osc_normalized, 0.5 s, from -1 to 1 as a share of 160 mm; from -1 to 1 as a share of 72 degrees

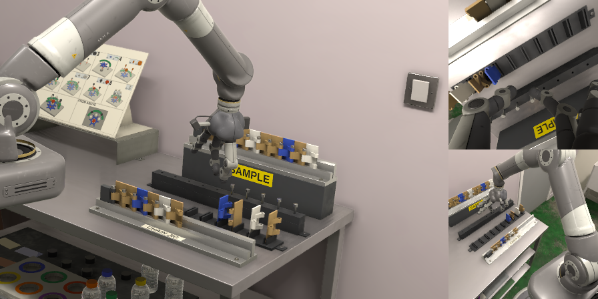R 687 12 135, 2 9 -100, 33 94 9, 25, tips 0 -25 176, 30 124 157, 0 23 178, -30 123 158. Base. Camera -623 -1369 775, 66 69 -29, 74 -67 8

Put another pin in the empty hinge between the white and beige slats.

[0.358, 0.069, -0.199, -0.015, 0.002, 0.266, 0.68, 0.000, 0.000, 0.000, 0.000, 0.000, 0.000, 0.000, 0.000, 0.000, 0.000, -0.010, 0.003, 0.000, 0.000, 0.000]
